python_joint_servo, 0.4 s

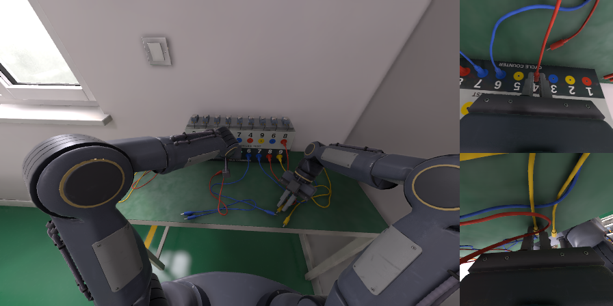R joints -5 22 -8 100 8 82 -136, 363 -170 816, -40 42 -82, -73 -69 0, 11. L joints -41 27 -14 96 -42 41 52, 545 47 877, 57 0 -82, -1 100 0, 11. Torso joints 313. Base. Camera 56 5 1335, 75 5 -66, 6 -100 0
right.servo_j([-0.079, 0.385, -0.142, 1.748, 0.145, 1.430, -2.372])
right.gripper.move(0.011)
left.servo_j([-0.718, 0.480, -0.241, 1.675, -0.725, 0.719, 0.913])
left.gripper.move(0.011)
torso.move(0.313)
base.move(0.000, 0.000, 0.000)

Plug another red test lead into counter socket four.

right.servo_j([-0.079, 0.385, -0.142, 1.750, 0.144, 1.428, -2.373])
right.gripper.move(0.000)
left.servo_j([-0.679, 0.551, -0.250, 1.640, -0.731, 0.658, 0.908])
left.gripper.move(0.000)
